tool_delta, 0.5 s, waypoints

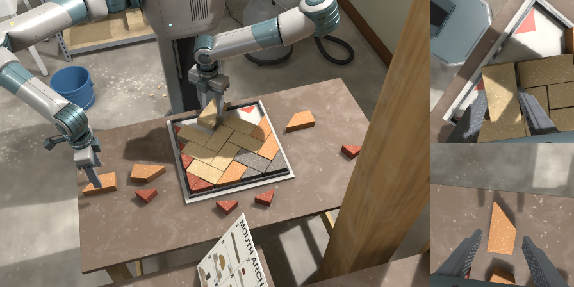R -440 1084 754, 0 100 0, -19 0 98, 72. L -75 1067 996, 0 100 0, 85 0 -52, 55. Base. Camera 1980, -5 78 62, 100 6 0

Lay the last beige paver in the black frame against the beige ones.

R497500500 L502502499500500500490 B500500500
